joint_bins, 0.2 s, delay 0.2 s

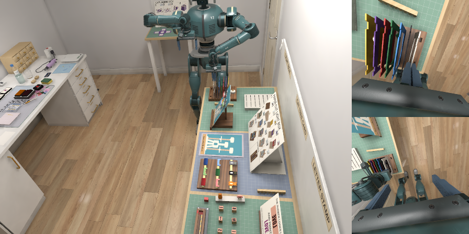R joints 117 30 -94 102 -65 95 -108, 407 -88 407, 0 0 -100, 0 -100 0, 110. L joints 97 26 -119 110 83 -63 85, 399 85 134, 6 0 -100, 0 -100 0, 2. Torso joints 478. Base. Camera 2141 245 1283, -73 -22 -65, -17 98 -13

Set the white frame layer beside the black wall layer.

128 128 128 128 128 128 128 255 126 127 129 122 133 128 122 6 128 128 128 128
